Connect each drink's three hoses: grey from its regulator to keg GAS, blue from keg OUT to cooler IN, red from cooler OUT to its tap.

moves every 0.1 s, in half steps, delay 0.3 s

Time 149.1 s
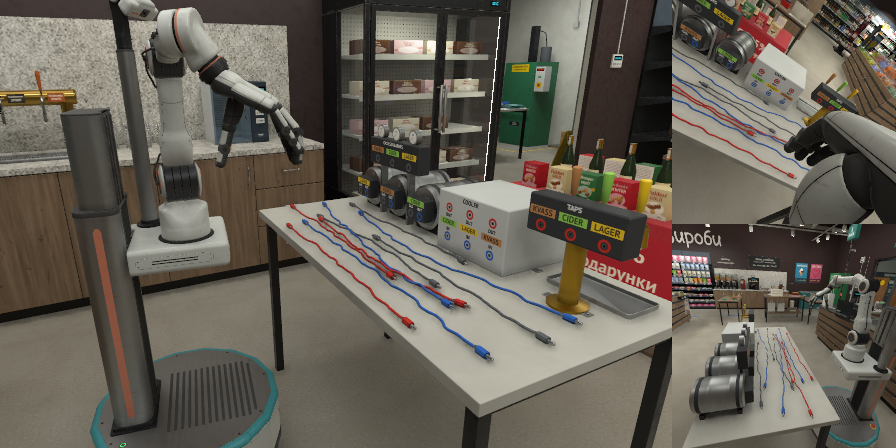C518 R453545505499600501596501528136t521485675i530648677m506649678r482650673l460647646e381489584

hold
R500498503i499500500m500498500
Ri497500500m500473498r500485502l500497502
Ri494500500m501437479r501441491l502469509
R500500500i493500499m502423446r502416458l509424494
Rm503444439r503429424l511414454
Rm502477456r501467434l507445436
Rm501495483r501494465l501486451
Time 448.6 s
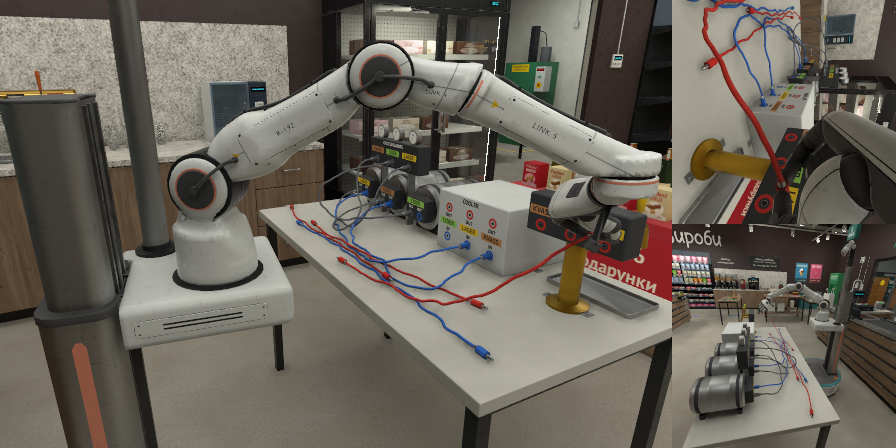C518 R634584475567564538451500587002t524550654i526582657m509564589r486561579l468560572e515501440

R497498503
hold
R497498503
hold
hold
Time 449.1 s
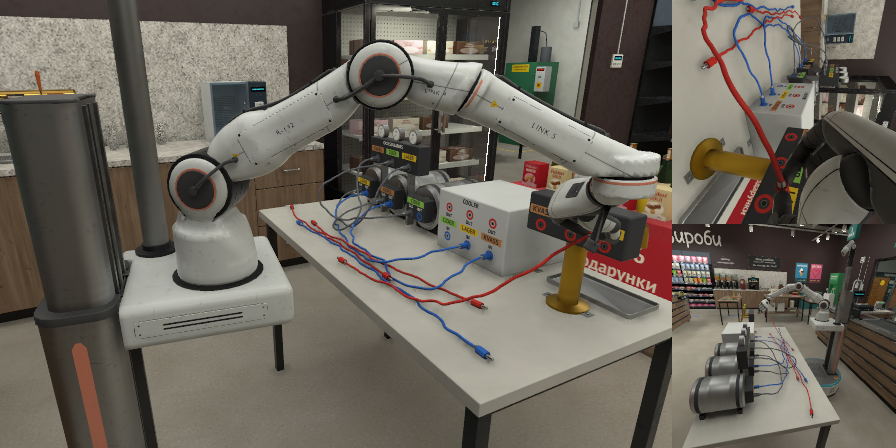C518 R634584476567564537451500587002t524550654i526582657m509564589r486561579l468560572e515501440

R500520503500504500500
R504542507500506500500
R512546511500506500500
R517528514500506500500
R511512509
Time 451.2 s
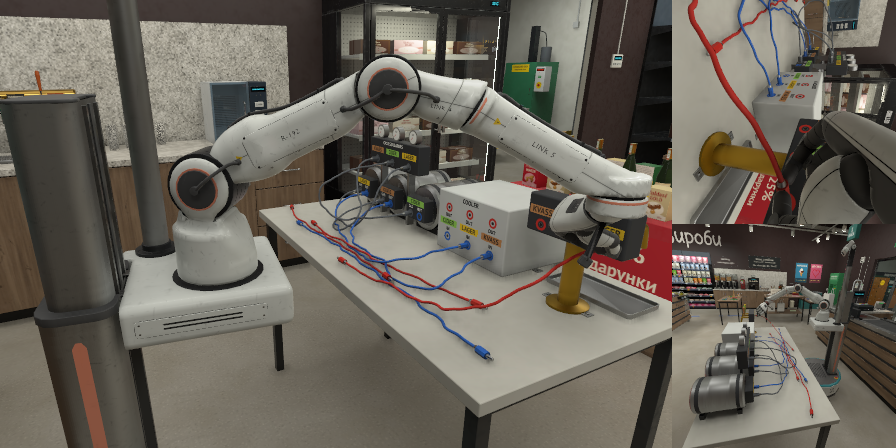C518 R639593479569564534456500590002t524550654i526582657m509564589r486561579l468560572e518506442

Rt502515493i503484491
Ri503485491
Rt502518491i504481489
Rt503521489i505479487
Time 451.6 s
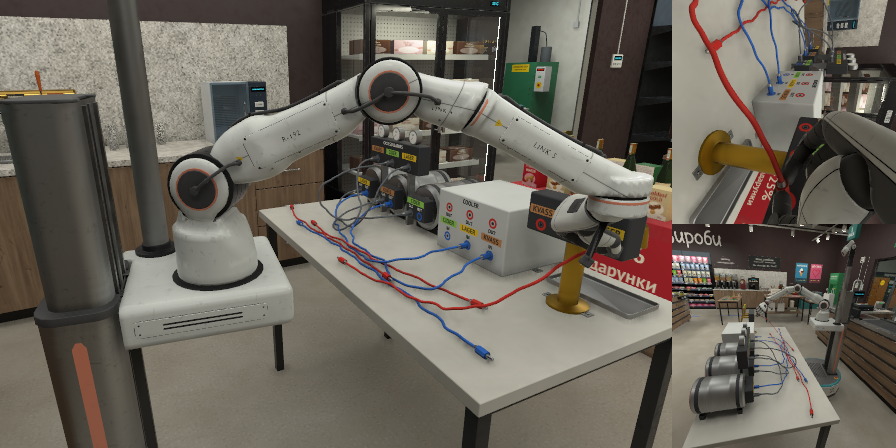C518 R640593480569564533457500590002t524550654i526582657m509564589r486561579l468560572e519506442

R500498500t503525487i505475484
R501498502t504528485i506473482
R508496503t504528484i506473481
R514498507
R519498510
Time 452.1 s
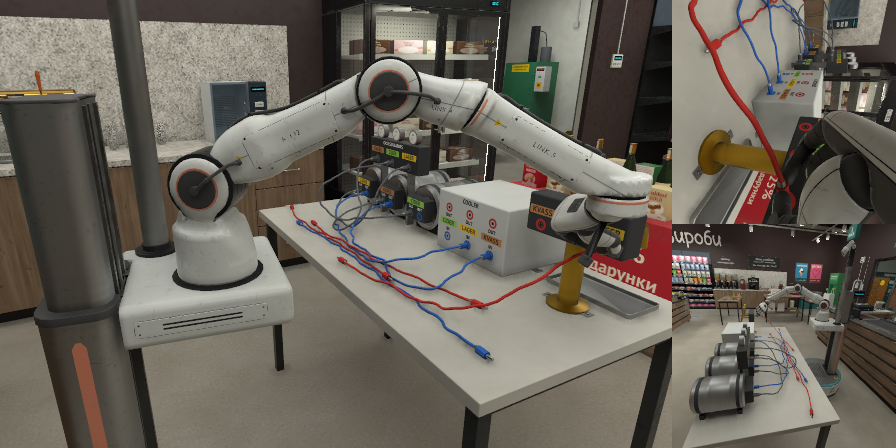C518 R640593480569564533457500590002t525550654i526582657m509564589r486561579l468560572e519506442

R519498510
hold
Rt502526486i505475485
R504498502t500512494i502488494
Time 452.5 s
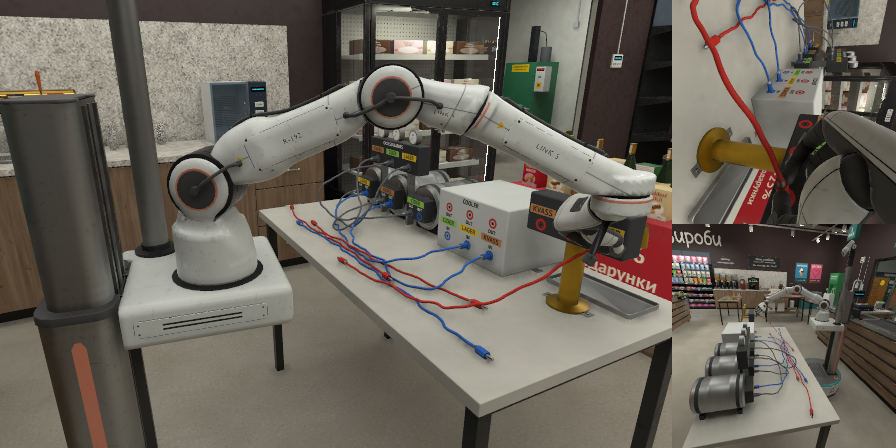C518 R642593481569564533457500590002t526550654i526582656m509564589r486561579l468560572e520509443

Rt499500500i501500500
R504498502t499499500i500501500
Rt499498500i500502500
Rt500497500i500502500
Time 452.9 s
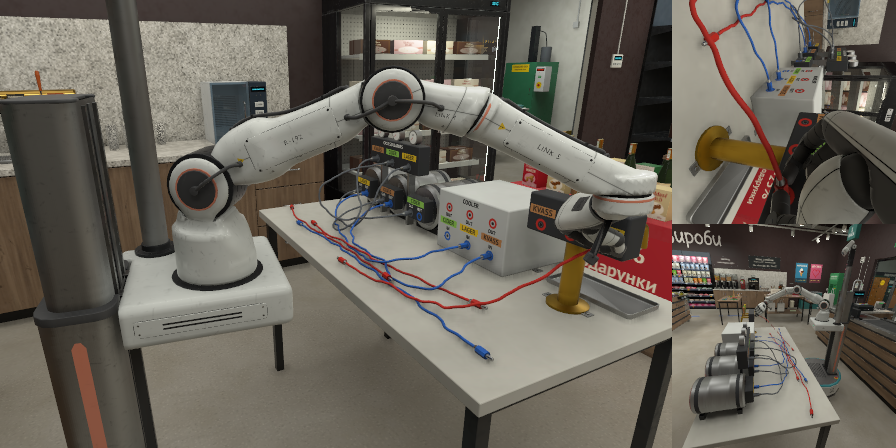C518 R643593481569564533457500590002t527549654i526582656m509564589r486561579l468560572e520510443

Rt500496500i500503500
hold
Rt500499500i499503500m500499503r500499502l500499502
Rt499500500m500499508l502496504
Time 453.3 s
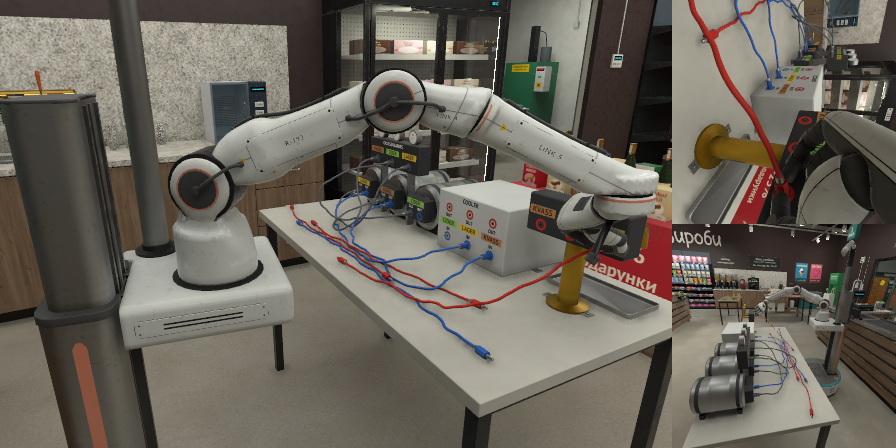C518 R644593481569564533457500590007t526546654i526585656m509564589r486561579l468560572e521510443

Rm500499508r500497509l502496508
R486500496m500500509r500498506l501499505
R471504488t499502501i499500501m500499510r500498511l501499509
R463504484500500497500t499505501i500496501
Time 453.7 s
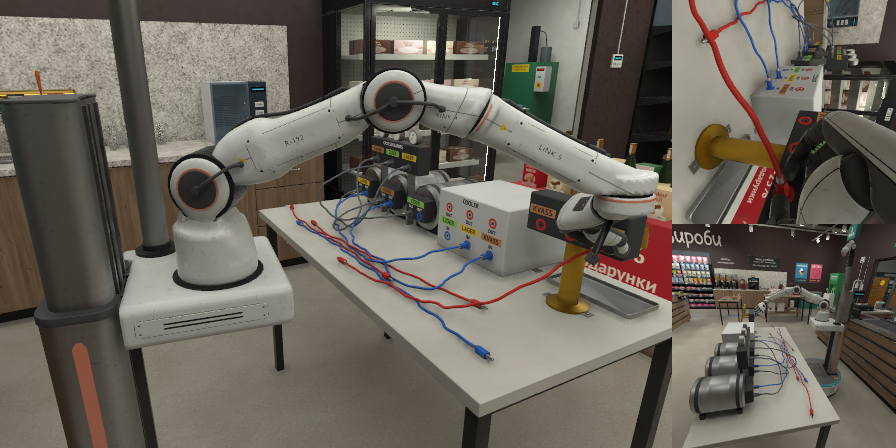C518 R644593481569564533457500590009t525545654i525588656m509563594r486560581l469557575e521510443

R463506484
R472506489t500504500i501494500
Rt500503500i500494500
R497500500t500503500i500494500
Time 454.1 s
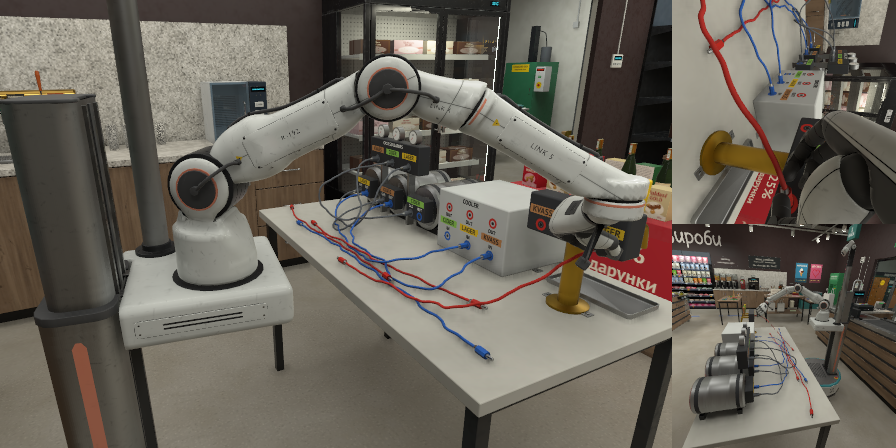C518 R638594479570563533457500590005t524548655i525586657m509562605r486557593l470555584e518505442

Rt500503500i500494500
Rt500504499i501494499
R497496500t500504499i501494499
R497494500t500505500i501494499
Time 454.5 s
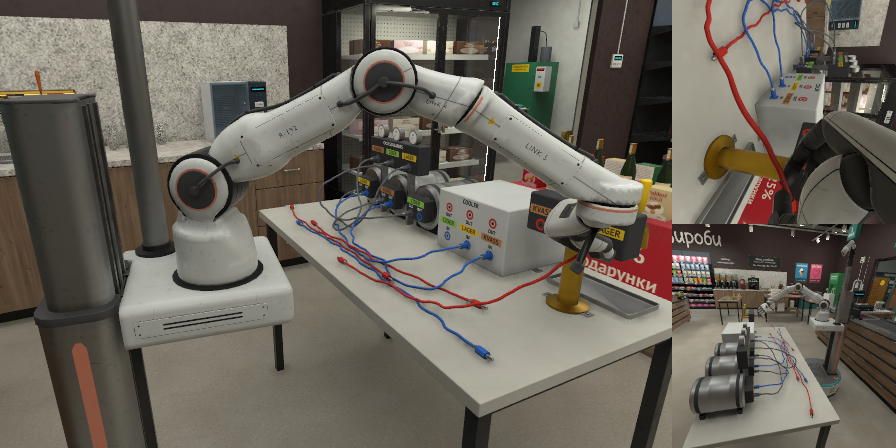C518 R636595478570563533457500590000t524552655i526579657m509562605r486557594l470555585e517503441

R498492501t501508496i502492495m500500499r500500499l500501499
R503494503t503520489i504481488m500500496r500500496l501501497
R510496505t504530481i506471479m500499495l501500496
R511496506t504531481i506470479m500500495r500500496l501501496
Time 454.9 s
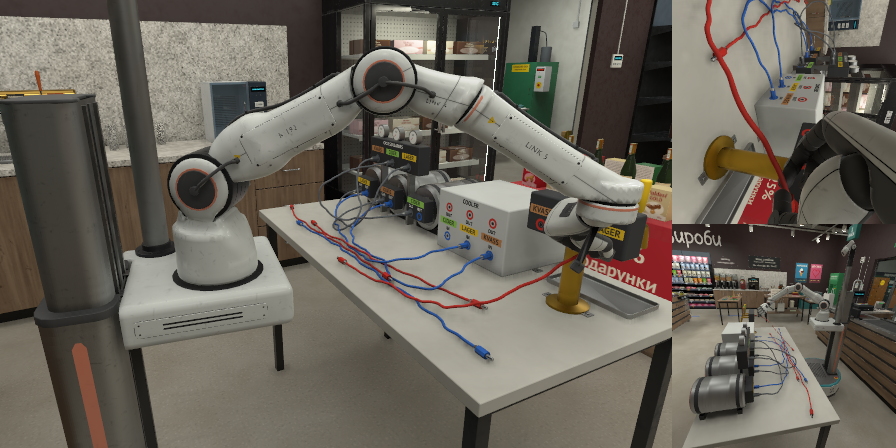C518 R636595478570563533457500590000t524552656i526577658m509562605r486557594l470555585e517503441

R515494508i506471480m500500495r500500496l501501496
R518494508t504530483m500500496r500500496l501501496
R520496511m500500496r500501496l500501497
R522494513i506472482m500500496r500501496l500501497
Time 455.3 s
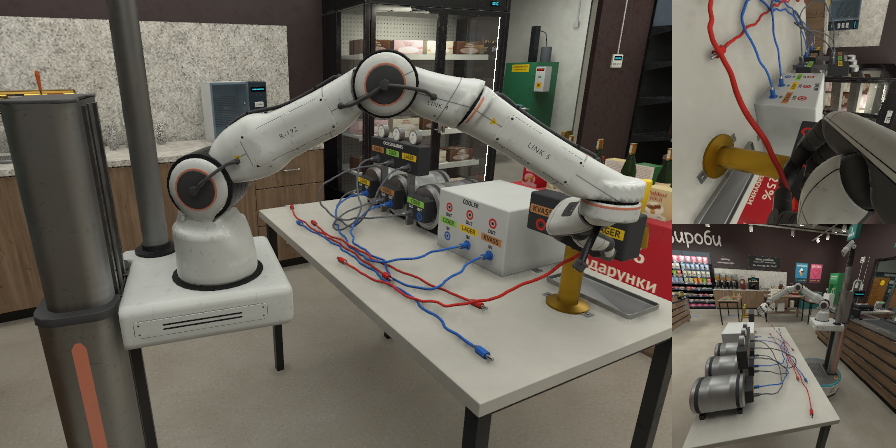C518 R637595478570564533457500590000t526554654i527576656m509562600r486557589l470556580e517504441

R525492513t503528486i505474484m500500496r500501496l500501497
R525492513t503527487i505474486m500500496r499501496l500501497
R523490515t503528487i505474486m500501497l500501497
R521490516m500501497r499502498l500501498
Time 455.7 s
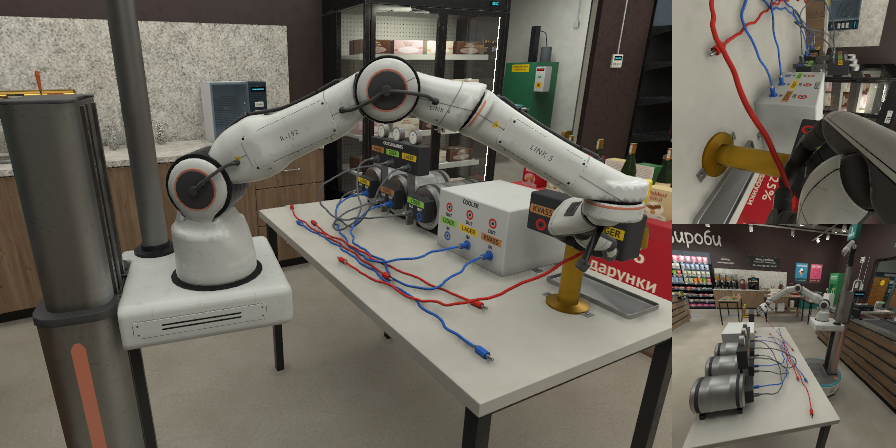C518 R638595479569564533457500590000t526554652i527576654m510562594r486558583l470558576e519507442

R520490517i505473485m500502498
R516490513t503529486r500502499
R509492508t503530486i505473484
R503492503
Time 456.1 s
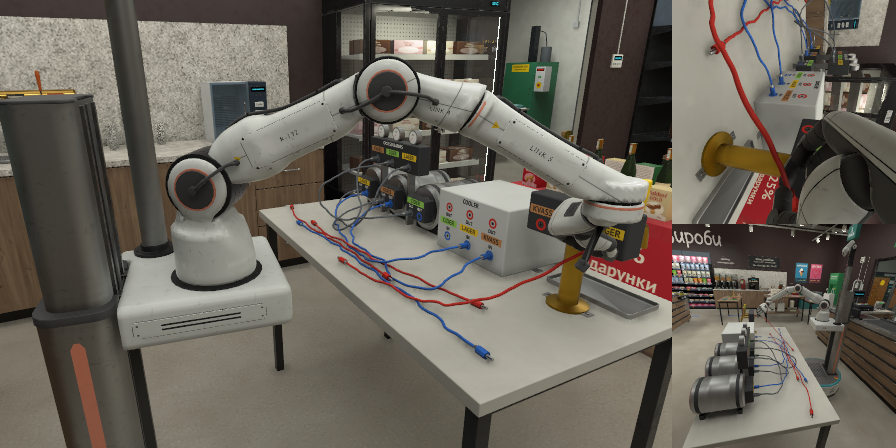C518 R638595479570563533457500590000t526554652i527575654m510563590r485560580l469559573e518506442

R497494500
R498494501t503529486i505473484
R501494504t503529485
Rt504530484i506472482
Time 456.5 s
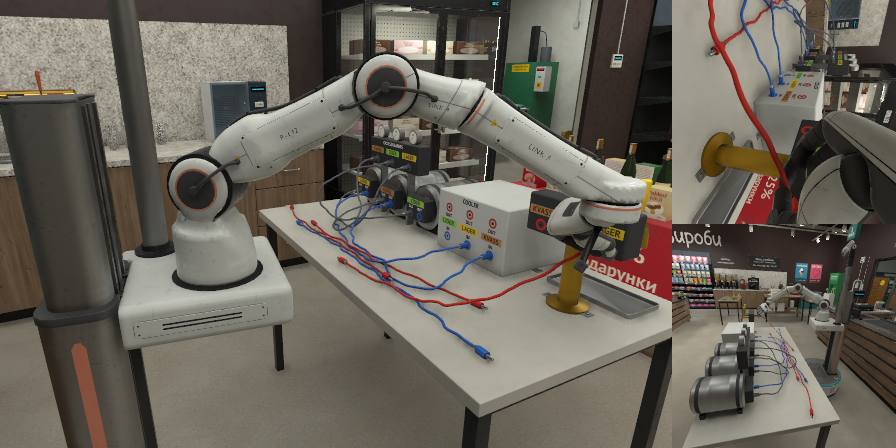C518 R637595479570563533457500590000t526554653i527576655m510564589r486561580l469559573e518504442

hold
hold
R507494505
R512494505
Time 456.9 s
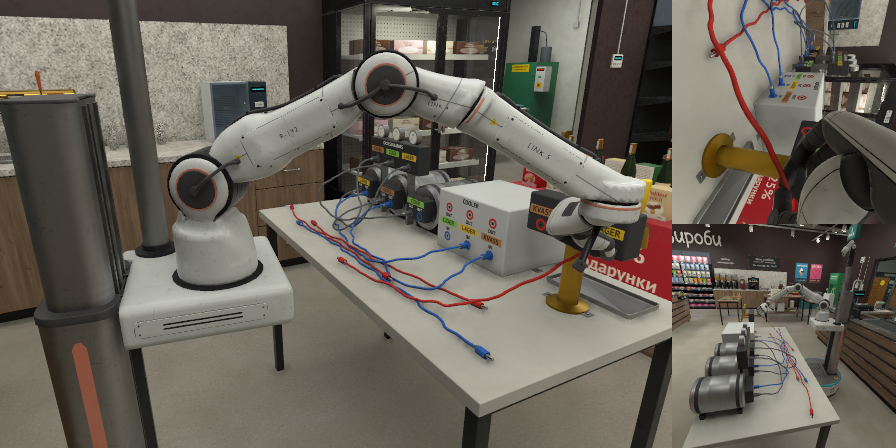C518 R637595479570563533457500590000t526553653i527576655m510564589r486561580l469559573e517504442

R518494508
R519494510
R523492512t503529485i506473483
R527492513t502526487i505475486
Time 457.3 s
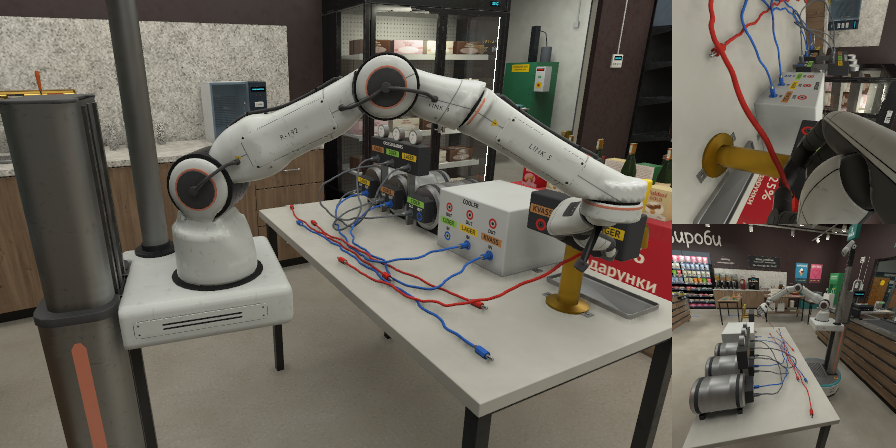C518 R638595479570564533457500590000t526554653i527576655m510564589r486561580l469559573e518505442

R530490514t502526488
R533490514m500500501
R535490513t503527488
R533488511i505474487
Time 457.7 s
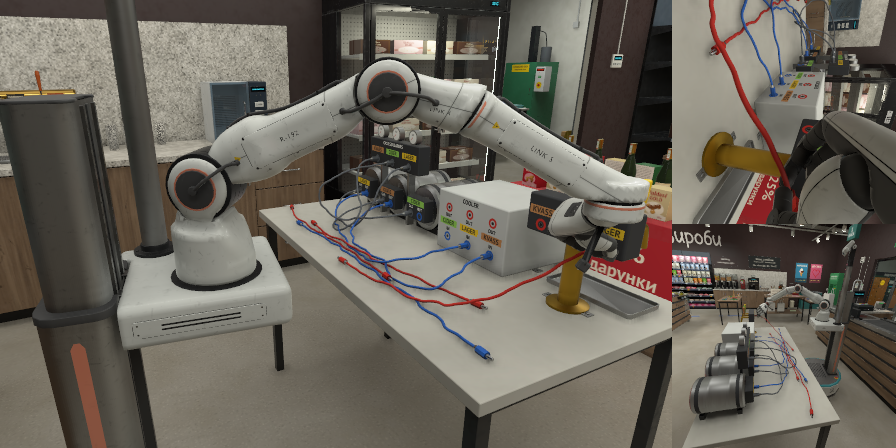C518 R639595479569564533457500590000t526554651i527576653m510564589r486561580l469559573e519507442

R532488512t503528488i505474487
R530488514
R530488516i505473486m500500499
R530488519500500500500t503529487
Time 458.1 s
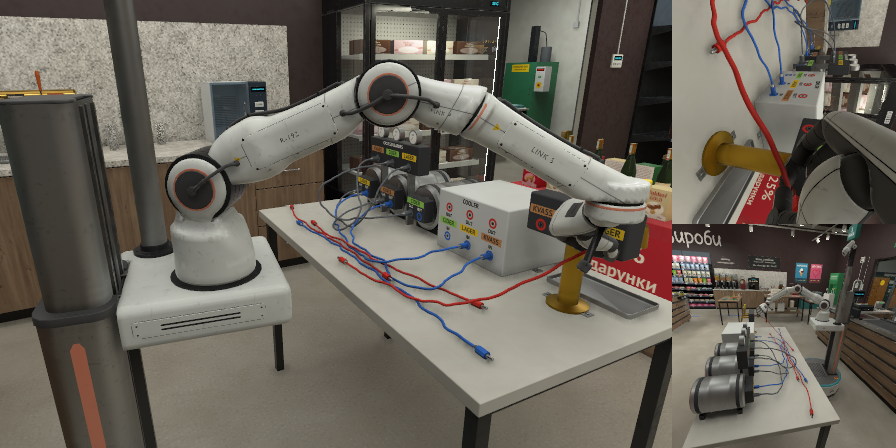C518 R639595479570563534457500590000t526554651i527576653m510564590r486561580l469559573e519508442

R528488521
R525488520
R517488514i505473486
R507488508
R500490503
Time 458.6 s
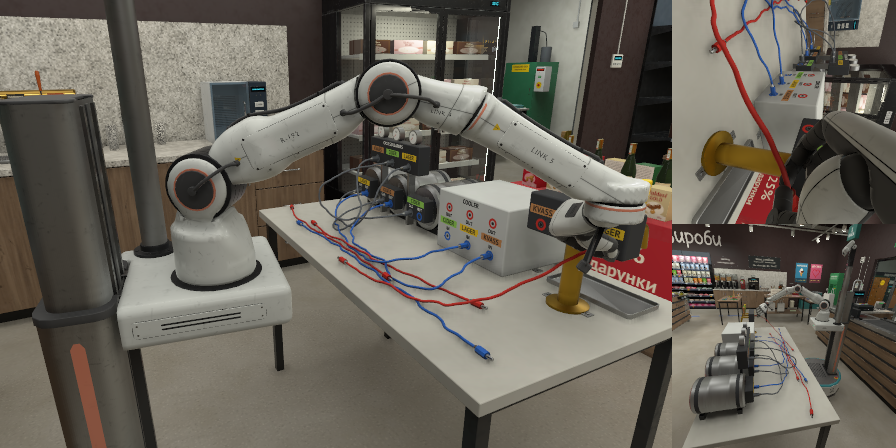C518 R639595479570563534457500590000t526554650i527575653m510564589r486561580l469559573e519507442

R494492500
R497494503t503528486i505474485
R501494504t503529485i505473483
hold
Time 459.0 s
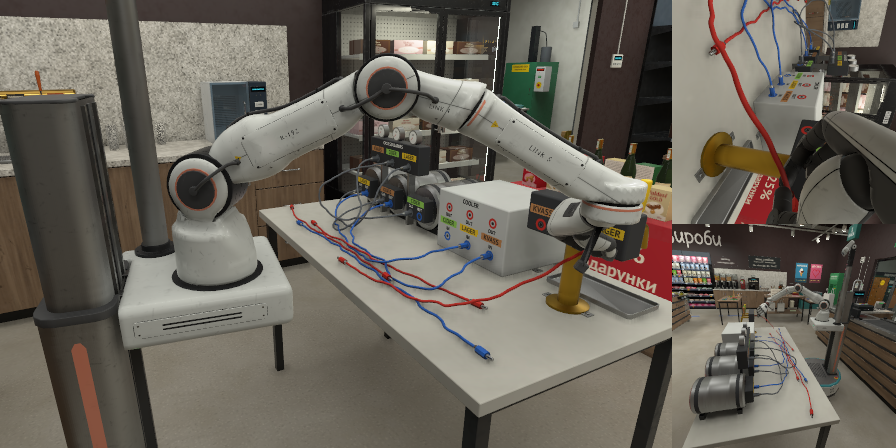C518 R637595479570563534457500590000t526554653i527576655m510564589r486561580l469559573e518504442

Rt504530484i506472482
hold
Rt503530484
R500496503t502522489i504480488m500500503r500499502l501499502
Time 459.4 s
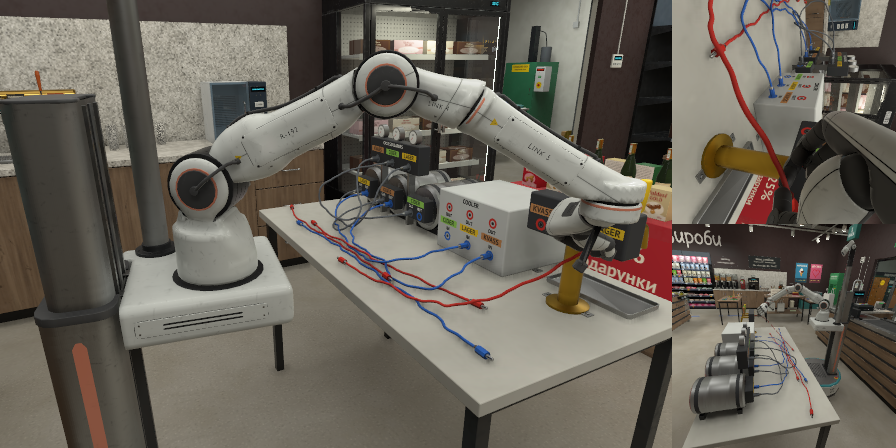C518 R637595479570563534457500590000t526553653i527576655m510564589r486561580l469559573e518504442

R496494501t500509497i501494497m499499506r500497509l501499505
R489474499500506500500t499494501i499511501m499496511r500498507l502496508
R480454499502510499500t499487501i498517501m499498512r500499505l501498509
R464452507502516493500t499485500i498519500r500498505
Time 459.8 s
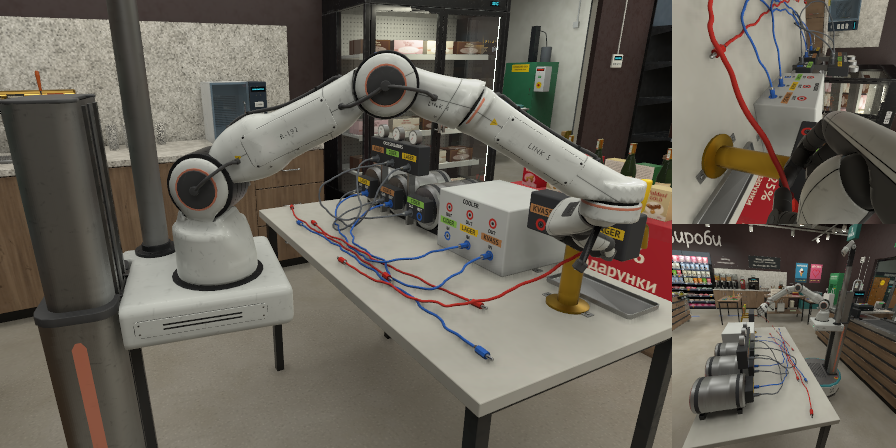C518 R637595478570563534457500590000t525553653i527576655m510564591r486560581l469558574e517504441

R449466515505524490500t499491500i498509500m500502505
R443482523507528486500t500498500i499501500m500501502r500500503l500500502
R441490527507530484500t500502500i500497500r500501502
R440498531508530485500m500500501r500501502
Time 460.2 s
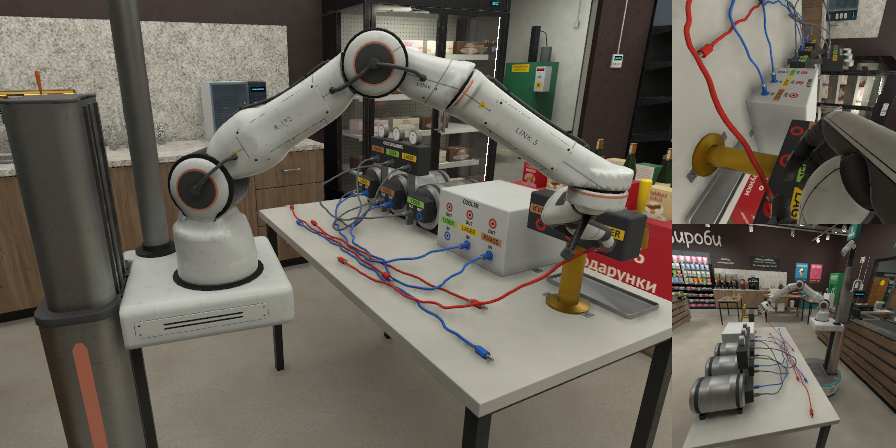C518 R632587479575560528466500594016t524540654i525594656m508561604r486557590l470556583e508489444

R440502531508532485500
R442508531507532486500
R447514530505532490500
R449520530505534496500
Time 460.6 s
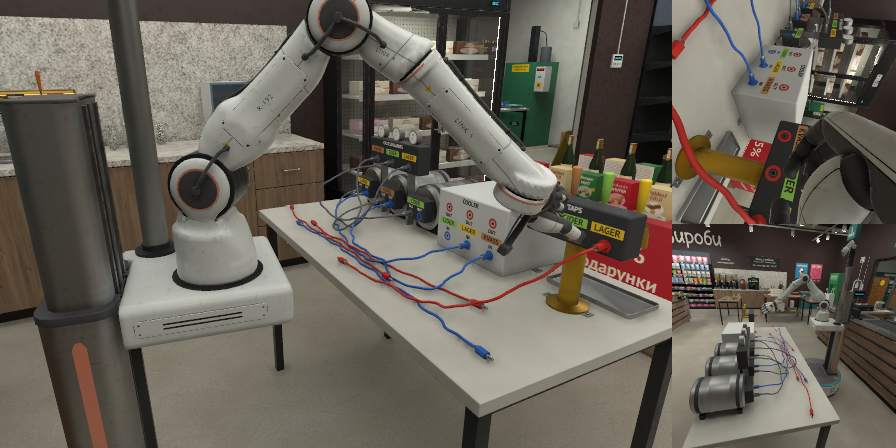C518 R622585484585551514485497599015t524541654i524593656m509562605r486557593l470556585e498479448

R453524528503534500500
R454530526503534503500
R455536528502536506500
R460540527502536509500
